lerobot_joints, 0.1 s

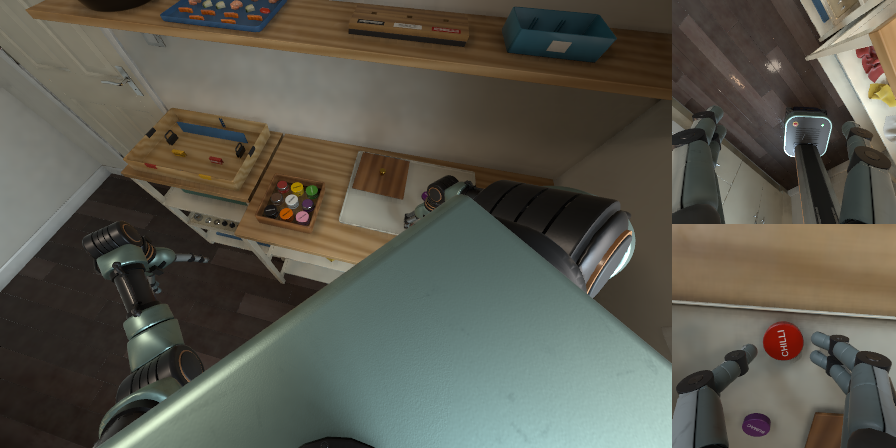R joints -32 57 87 59 -56 -51, 258 -545 902, 0 1 -100, 68 74 1, 59, tips 0 -39 145, 12 37 146, -12 37 146. L joints 24 0 77 0 -101 90, 544 237 1007, 0 0 -100, 0 -100 0, 126, tips 0 75 145, 12 -74 147, -12 -74 147. Torso joints 941. Base. Camera 106 -40 1684, 39 -28 -88, -58 -82 0
{"right_j1.pos": -31.7, "right_j2.pos": 56.6, "right_j3.pos": 86.7, "right_j4.pos": 58.9, "right_j5.pos": -56.4, "right_j6.pos": -51.0, "right_grip.pos": 47, "right_thumb_x.pos": 0.0, "right_thumb_y.pos": -38.6, "right_thumb_z.pos": 145.0, "right_index_x.pos": 11.5, "right_index_y.pos": 37.4, "right_index_z.pos": 146.2, "right_middle_x.pos": -11.5, "right_middle_y.pos": 37.1, "right_middle_z.pos": 146.4, "left_j1.pos": 23.9, "left_j2.pos": 0.0, "left_j3.pos": 77.4, "left_j4.pos": -0.1, "left_j5.pos": -101.3, "left_j6.pos": 90.0, "left_grip.pos": 100, "left_thumb_x.pos": 0.0, "left_thumb_y.pos": 75.1, "left_thumb_z.pos": 145.4, "left_index_x.pos": 11.5, "left_index_y.pos": -74.1, "left_index_z.pos": 146.5, "left_middle_x.pos": -11.5, "left_middle_y.pos": -74.1, "left_middle_z.pos": 146.5, "t1.pos": 941.0, "forward.pos": 0.0, "left.pos": 0.0, "turn_left.pos": 0.0}

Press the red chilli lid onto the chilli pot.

{"right_j1.pos": -28.8, "right_j2.pos": 52.6, "right_j3.pos": 83.6, "right_j4.pos": 56.0, "right_j5.pos": -57.2, "right_j6.pos": -53.6, "right_grip.pos": 49, "right_thumb_x.pos": 0.0, "right_thumb_y.pos": -40.0, "right_thumb_z.pos": 145.0, "right_index_x.pos": 11.5, "right_index_y.pos": 38.9, "right_index_z.pos": 146.1, "right_middle_x.pos": -11.5, "right_middle_y.pos": 38.3, "right_middle_z.pos": 146.4, "left_j1.pos": 23.9, "left_j2.pos": 0.0, "left_j3.pos": 77.4, "left_j4.pos": -0.1, "left_j5.pos": -101.3, "left_j6.pos": 90.0, "left_grip.pos": 100, "left_thumb_x.pos": 0.0, "left_thumb_y.pos": 75.2, "left_thumb_z.pos": 145.4, "left_index_x.pos": 11.5, "left_index_y.pos": -74.1, "left_index_z.pos": 146.5, "left_middle_x.pos": -11.5, "left_middle_y.pos": -74.1, "left_middle_z.pos": 146.5, "t1.pos": 941.1, "forward.pos": -0.1, "left.pos": 0.0, "turn_left.pos": 0.0}
